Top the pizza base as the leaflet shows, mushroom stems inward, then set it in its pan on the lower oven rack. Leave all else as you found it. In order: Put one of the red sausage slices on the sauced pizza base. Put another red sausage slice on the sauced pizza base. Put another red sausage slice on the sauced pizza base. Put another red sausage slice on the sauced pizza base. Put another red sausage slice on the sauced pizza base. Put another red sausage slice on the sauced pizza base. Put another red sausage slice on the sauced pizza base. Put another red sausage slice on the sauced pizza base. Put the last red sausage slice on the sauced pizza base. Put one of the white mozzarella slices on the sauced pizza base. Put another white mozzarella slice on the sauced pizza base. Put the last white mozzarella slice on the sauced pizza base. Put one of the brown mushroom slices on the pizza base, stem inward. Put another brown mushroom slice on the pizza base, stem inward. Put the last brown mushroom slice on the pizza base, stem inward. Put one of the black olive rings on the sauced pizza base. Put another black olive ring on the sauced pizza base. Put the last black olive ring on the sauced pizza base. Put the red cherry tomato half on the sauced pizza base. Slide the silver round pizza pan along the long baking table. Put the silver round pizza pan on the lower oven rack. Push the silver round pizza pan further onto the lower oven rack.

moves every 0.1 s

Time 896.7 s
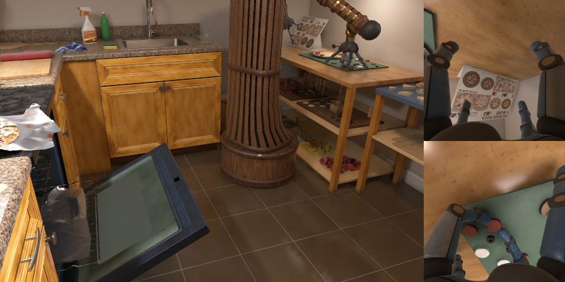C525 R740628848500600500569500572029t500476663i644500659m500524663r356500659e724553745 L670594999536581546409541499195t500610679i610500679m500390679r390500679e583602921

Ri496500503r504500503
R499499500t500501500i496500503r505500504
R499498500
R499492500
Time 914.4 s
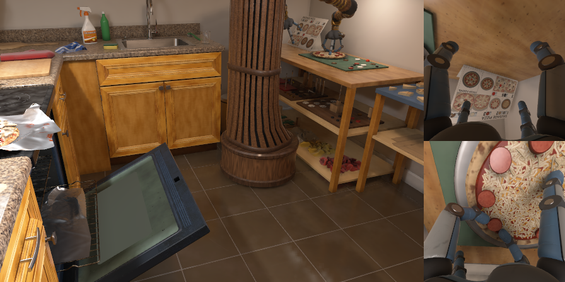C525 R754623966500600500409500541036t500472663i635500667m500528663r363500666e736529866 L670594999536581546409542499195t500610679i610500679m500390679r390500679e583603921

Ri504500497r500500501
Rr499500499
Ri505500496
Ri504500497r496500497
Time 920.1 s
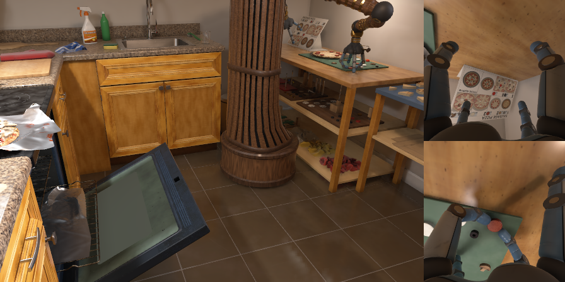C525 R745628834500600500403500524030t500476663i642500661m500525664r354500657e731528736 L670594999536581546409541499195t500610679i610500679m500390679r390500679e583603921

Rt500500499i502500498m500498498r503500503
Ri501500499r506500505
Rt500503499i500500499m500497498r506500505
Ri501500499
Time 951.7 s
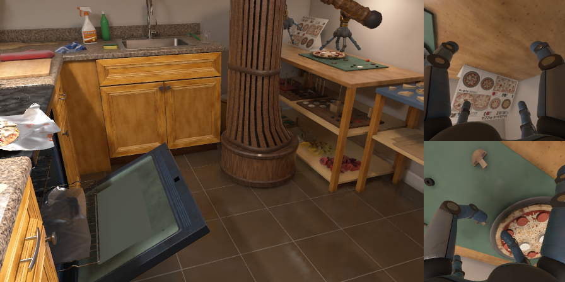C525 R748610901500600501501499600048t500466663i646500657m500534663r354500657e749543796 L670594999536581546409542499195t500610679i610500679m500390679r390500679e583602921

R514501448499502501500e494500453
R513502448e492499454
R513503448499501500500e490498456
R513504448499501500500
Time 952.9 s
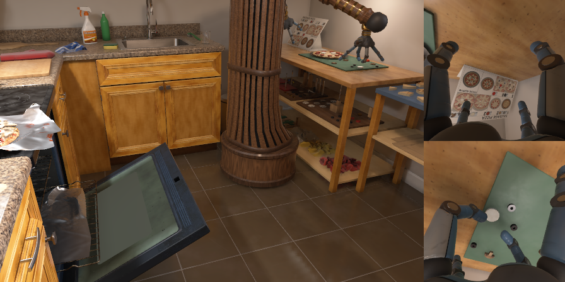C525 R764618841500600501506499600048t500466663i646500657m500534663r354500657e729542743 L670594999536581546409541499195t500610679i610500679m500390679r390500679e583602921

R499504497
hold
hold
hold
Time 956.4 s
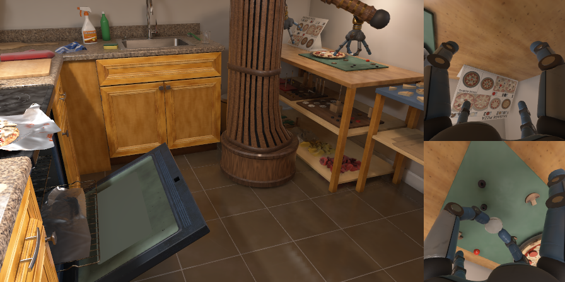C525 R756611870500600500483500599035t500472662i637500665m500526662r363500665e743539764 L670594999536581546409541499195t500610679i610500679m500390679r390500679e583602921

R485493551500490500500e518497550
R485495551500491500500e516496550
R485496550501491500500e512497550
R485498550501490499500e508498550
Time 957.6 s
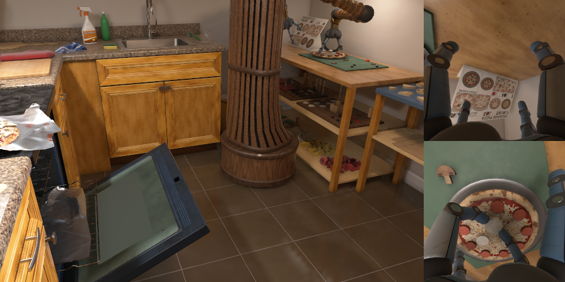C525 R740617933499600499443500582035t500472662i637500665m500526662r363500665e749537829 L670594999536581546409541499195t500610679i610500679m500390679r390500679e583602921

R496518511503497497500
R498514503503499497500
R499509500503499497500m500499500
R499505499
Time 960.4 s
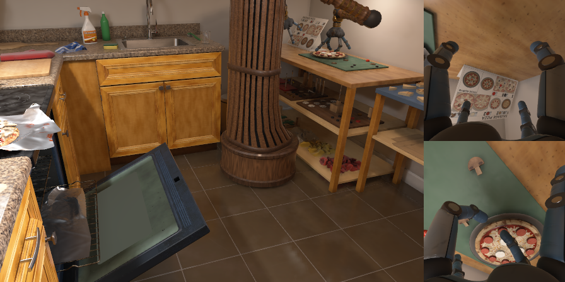C525 R734611904500600501477499597044t500468663i644500659m500532663r355500658e749543800 L670594999536581546409542499195t500610679i610500679m500390679r390500679e583603921

R491505452499516501500i502500498
R491508453499516501500
R492510458499515500500i503500497
R493510465499513500500
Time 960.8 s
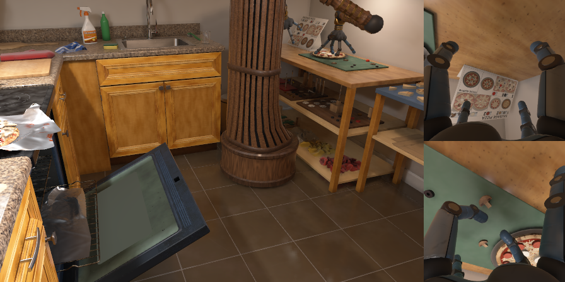C525 R731614884500600501501499600044t500468662i644500660m500532663r354500658e743549780 L670594999536581546409542499195t500610679i610500679m500390679r390500679e583602921

R495511475499510501500
R496512484499508501500
R498509492
R499504498
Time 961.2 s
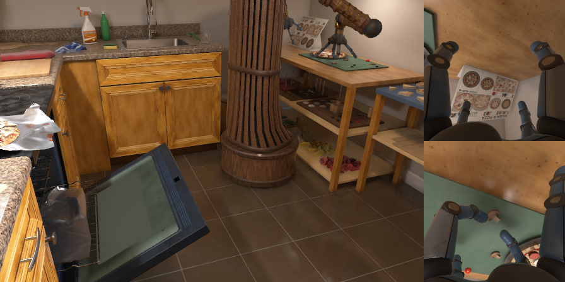C525 R730619876500600501513499599044t500468662i643500660m500532663r354500658e738553771 L670594999536581546409541499195t500610679i610500679m500390679r390500679e583602921

R499501500
R498500500
hold
hold
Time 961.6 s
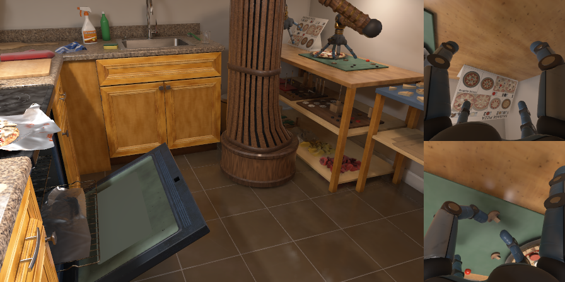C525 R729620876500600500512500599044t500468662i643500660m500532663r354500658e738553772 L670594999536581546409541499195t500610679i610500679m500390679r390500679e583602921

R498508499
R498516498
R499516499
R499512500t500501500i503500497m500497500
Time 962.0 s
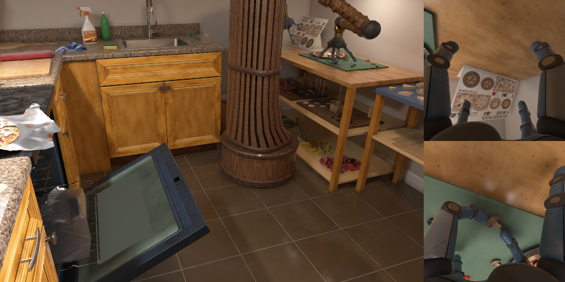C525 R729626875499600500512500599044t500468662i643500660m500532663r354500658e737555771 L670594999536581546409541499195t500610679i610500679m500390679r390500679e583602921

R498509500t500503500m500495500
R499505500m500495500e501499502
Rt500505501i503500497m500495500
Rt500505501m500495500
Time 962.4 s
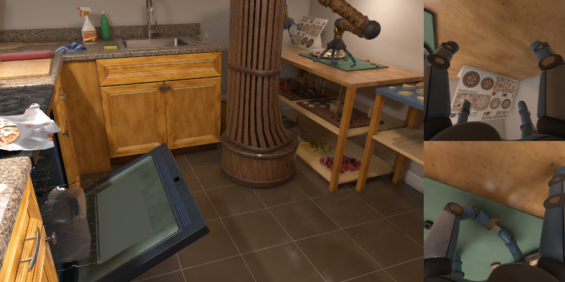C525 R729628875500600500512500599034t500472663i643500661m500526663r354500658e736555771 L670594999536581546409541499195t500610679i610500679m500390679r390500679e583602921

Rt500505500m500495500
Rt500501499i503500497m500498499r501500501
Ri501500499m500498497r504500504
Rr506500505
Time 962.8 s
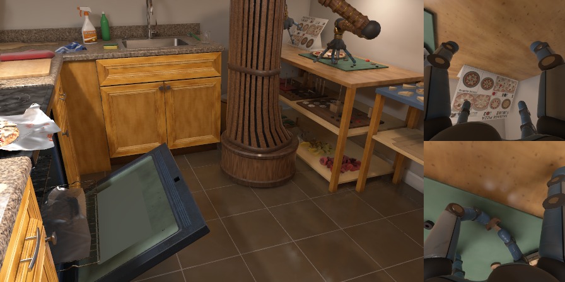C525 R729628875500600500512500599032t500473663i641500662m500525663r356500659e736555771 L670594999536581546409541499195t500610679i610500679m500390679r390500679e583602921

Rt500502499i500500499m500497499
Ri501500499
Ri501500499r503500502
hold
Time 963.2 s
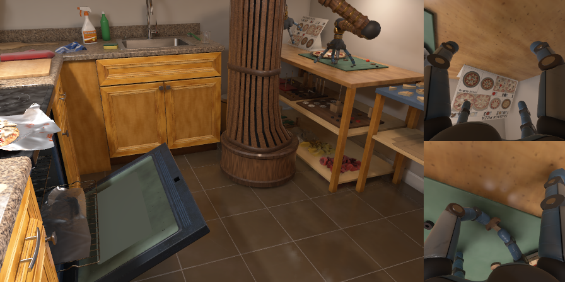C525 R729628875500600500512500599031t500474663i638500665m500524663r362500664e736555771 L670594999536581546409541499195t500610679i610500679m500390679r390500679e583602921

R499496499
R500489499
R502479505500497500500
R504470515500492500500
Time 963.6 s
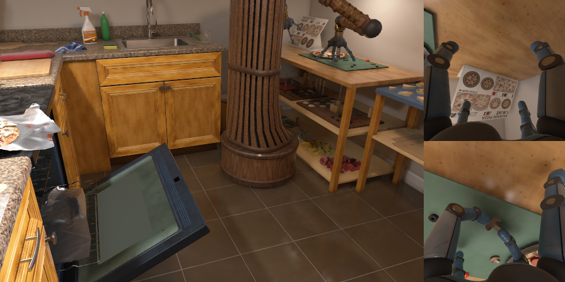C525 R730621877500600500509500600031t500474663i637500665m500524663r363500664e738553772 L670594999536581546409541499195t500610679i610500679m500390679r390500679e583602921

R506468526499487500500
R510473536499483500500
R512481543500481500500
R513486545501481500500e517480545
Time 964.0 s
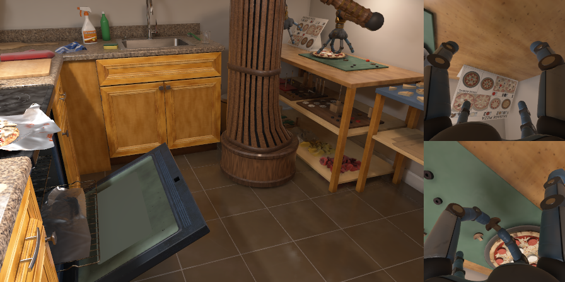C525 R735611893499600499482500598031t500474663i637500665m500524663r363500664e747545788 L670594999536581546409541499195t500610679i610500679m500390679r390500679e583602921

R513490546501481499500e514480546
R513494546501481499500e509484547
R514497546501481500500e505487546
R514500546501481500500e502489546
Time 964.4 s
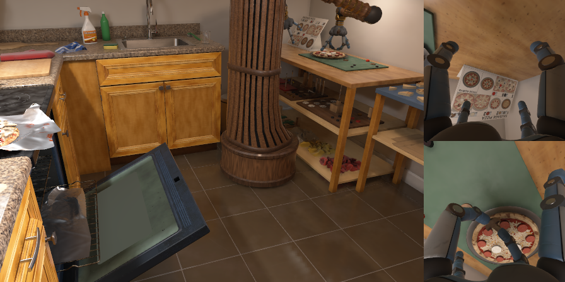C525 R742609914499600499454500589031t500474663i637500665m500524663r363500664e752537808 L670594999536581546409541499195t500610679i610500679m500390679r390500679e583602921

R514505546501481499500e500488545
R514509545501481499500
R513513541502482499500
R510518533502485499500
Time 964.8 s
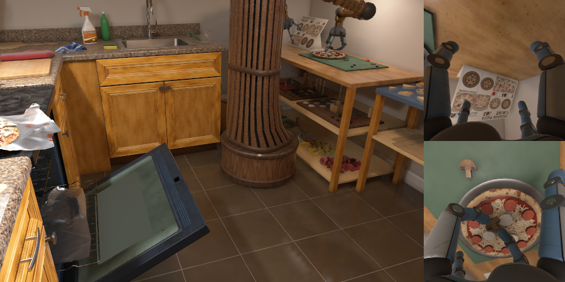C525 R748614933499600499431500572031t500474663i637500665m500524663r363500664e751533828 L670594999536581546409541499195t500610679i610500679m500390679r390500679e583602921

R507520522501489499500
R504520511501493499500
R502518503501496498500
R501513500
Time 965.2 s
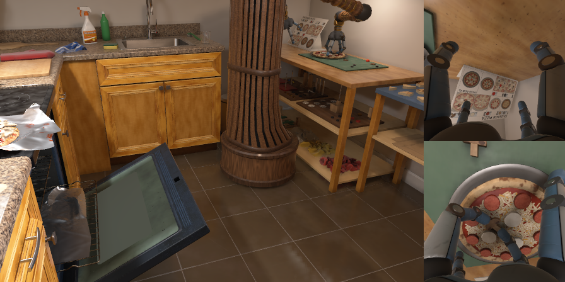C525 R750622939500600499424500565031t500474663i637500665m500524663r363500664e748535836 L670594999536581546409541499195t500610679i610500679m500390679r390500679e583602921

R500507499t500501499i502500499m500499499
R500503498501501500500t500501500i501500500m500499500
R499501499t500499500m500501500
Rt500498500m500502500
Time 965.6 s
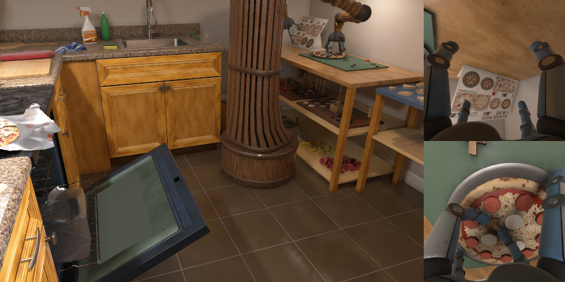C525 R750624939500600500424500565032t500473663i638500665m500525664r363500664e747537835 L670594999536581546409542499195t500610679i610500679m500390679r390500679e583602921

Rt500497500m500503500
Rt500497500m500503500
Ri503500498m500504500r497500498
Rt500500499i506500495r494500496
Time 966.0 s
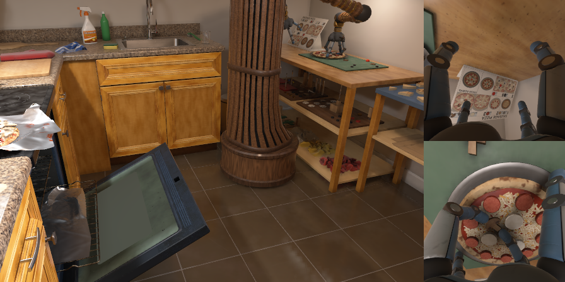C525 R750624939500600500424500565039t500470663i638500664m500529663r361500663e747537835 L670594999536581546409542499195t500610679i610500679m500390679r390500679e583602921

Rt500501500i507500494r494500495
R500495499r496500496e501495503
R500488499i504500497m500500499r497500497
R503481494500505500500t500497500m500502500
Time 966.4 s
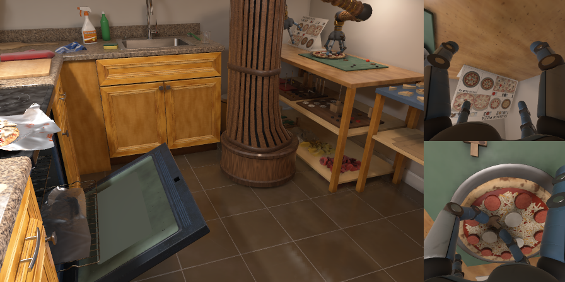C525 R750620938500600500425500566039t500471663i645500658m500530663r355500658e748535835 L670594999536581546409542499195t500610679i610500679m500390679r390500679e583602921

R508476486500515500500m500502500
R516477477500524500500i501500499m500502500
R520484470500529500500e507499474
R522491466500530500500e506502471
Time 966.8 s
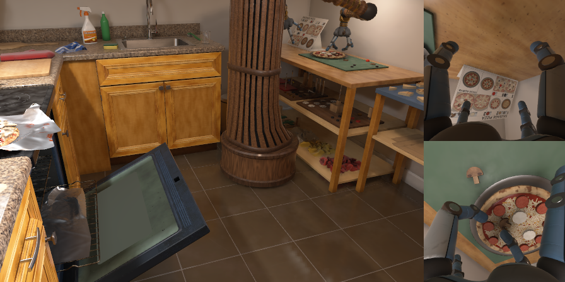C525 R758612927500600501455500589044t500468663i644500659m500532663r355500658e751534825 L670594999536581546409542499195t500610679i610500679m500390679r390500679e583602921

R524493464499530500500i502500498e503506470
R525496463499530501500e502505470
R524497463500530501500
R524499462500530500500
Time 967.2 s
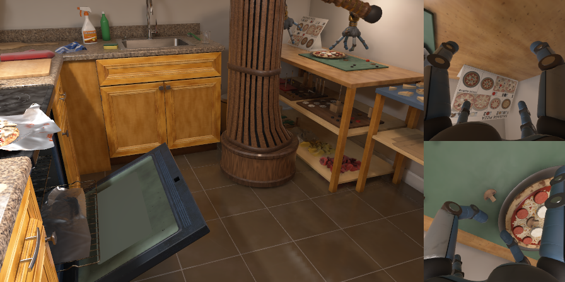C525 R769611911500600501501499600044t500468663i644500659m500532663r355500658e752536809 L670594999536581546409542499195t500610679i610500679m500390679r390500679e583602921

R525500462499530500500
R526500463499530500500
R525501463499530500500e496506474
R525503462500530500500e496505475
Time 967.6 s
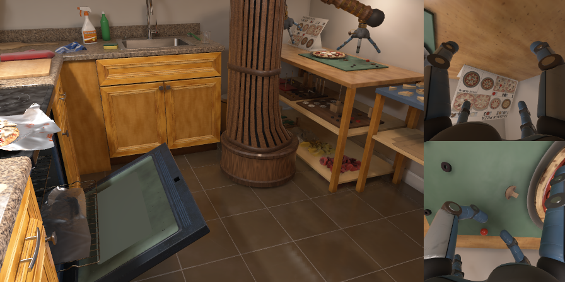C525 R780611894500600500546500589044t500468663i644500659m500532663r355500658e750540795 L670594999536581546409542499195t500610679i610500679m500390679r390500679e583602921

R525503462500530500500
R524504463499529500500
R523505465499529500500
R522506467499529499500e493508484
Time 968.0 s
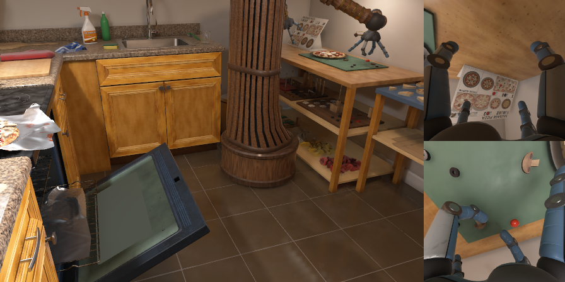C525 R791614878499600500581500558044t500468663i644500659m500532663r355500658e746545784 L670594999536581546409541499195t500610679i610500679m500390679r390500679e583602921

R519507470500528499500e494507486
R516508475500525499500
R511510481500520500500
R506509489499513500500
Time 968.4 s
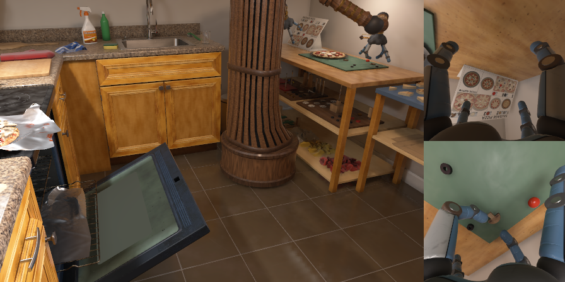C525 R798619867499600501596501526044t500468663i644500659m500532663r355500658e743549779 L670594999536581546409541499195t500610679i610500679m500390679r390500679e583602921

R502505496
R499501500
hold
hold
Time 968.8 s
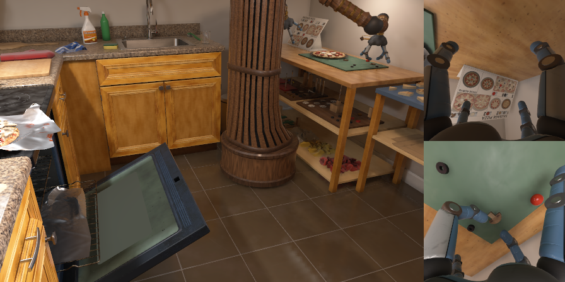C525 R798620867500600500597500525044t500468663i644500659m500532663r355500658e742550779 L670594999536581546409541499195t500610679i610500679m500390679r390500679e583602921

R499499500
hold
R499503500
R498511500
R498516500
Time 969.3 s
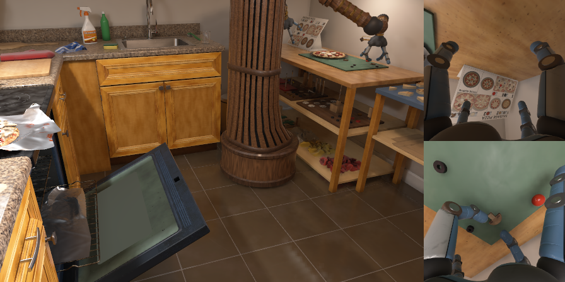C525 R798622867500600500597500525044t500468663i644500659m500532663r355500658e742551779 L670594999536581546409541499195t500610679i610500679m500390679r390500679e583602921

R498515500
R499510500t500506500i502500498m500495500e499502503
R499506500e500500502
Rt500506500m500495500e500500502
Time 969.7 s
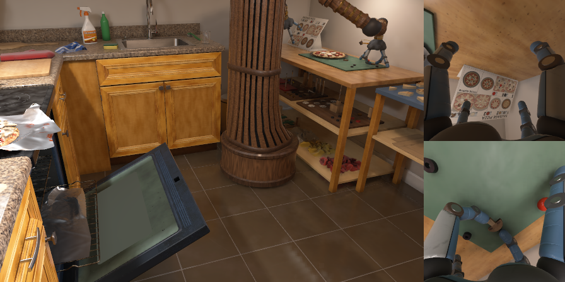C525 R798628867500600500597500525037t500473663i643500660m500529663r355500658e741552780 L670594999536581546409541499195t500610679i610500679m500390679r390500679e583602921

R498500500t500505500m500495500
R499499500t500500499m500499500
Rt500501499i501500499m500498498r502500502
Ri499500500r505500504
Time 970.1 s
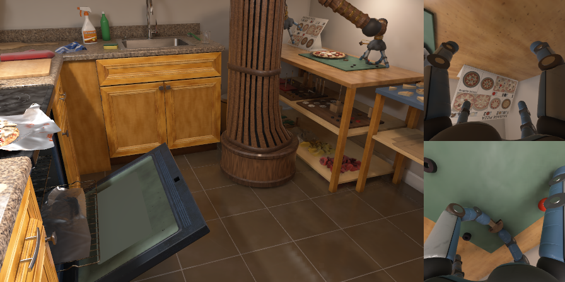C525 R798628867500600500597500525033t500474663i642500661m500526663r355500659e741553780 L670594999536581546409541499195t500610679i610500679m500390679r390500679e583602921

Rt500502499i499500501m500497498r506500505
Rm500497499r506500505
Ri502500499
Rr503500502
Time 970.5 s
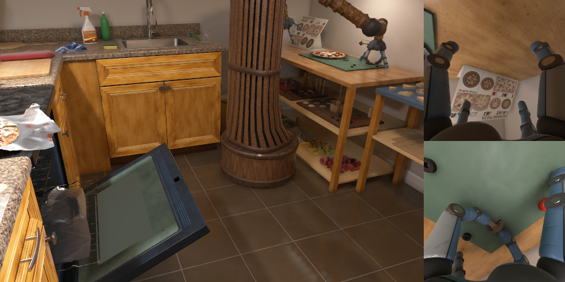C525 R798628867500600500597500525031t500475663i641500662m500526663r362500664e741553780 L670594999536581546409541499195t500610679i610500679m500390679r390500679e583602921

hold
Ri498500502m500498499r501500501
R498498501i496500503
Ri498500502
hold
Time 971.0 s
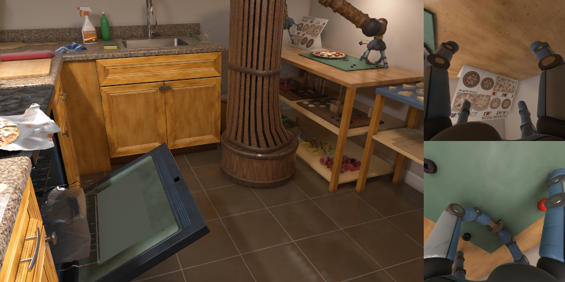C525 R798628867500600500597500525031t500475663i639500664m500526663r363500665e741553780 L670594999536581546409541499195t500610679i610500679m500390679r390500679e583602921

hold
R499492500i502500498
R498484502500499500500
R492475511500495500500
